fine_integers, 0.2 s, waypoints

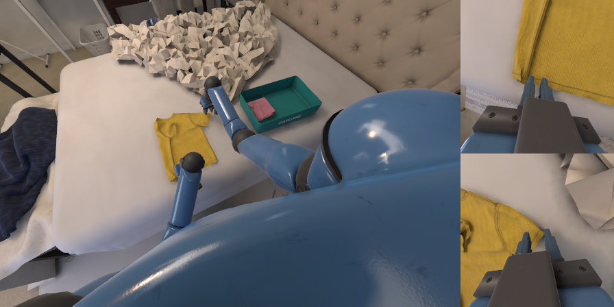R 730 -209 57, 30 11 -95, 15 -99 -7, 30. L 434 49 46, 37 30 -88, 1 -95 -32, 14. Base. Camera 88 -29 735, 42 -22 -88, -45 -89 0
72994,-20862,5708,-30077,-2142,-4755,2960,43398,4938,4571,-27695,788,-5280,1400,0,0,0

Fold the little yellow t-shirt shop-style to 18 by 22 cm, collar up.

72991,-20855,5672,-30076,-2141,-4754,2960,43385,2702,5071,-28188,1977,-5480,1992,-70,-85,-1
